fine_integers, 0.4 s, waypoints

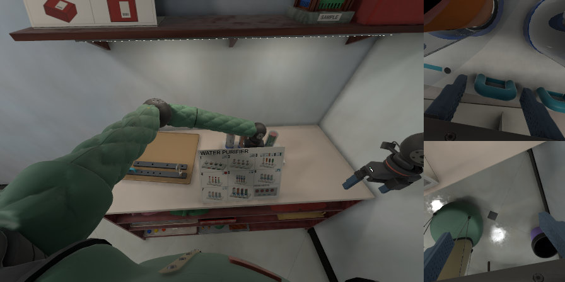R 438 -500 316, 0 0 -100, 0 -100 0, 110. L 734 -165 64, -1 0 -100, 5 -100 0, 69. Base. Head 7 47. Camera 141 1 815, 67 8 -74, 12 -99 -1
43786,-50039,31566,-31404,2,34,11000,73383,-16519,6415,-31378,-864,100,6926,0,0,0,1191,8214

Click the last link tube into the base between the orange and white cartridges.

43789,-50027,31579,-31401,2,50,11000,74851,-14800,22279,-31170,-3018,95,6926,7,-1,2,1193,8207
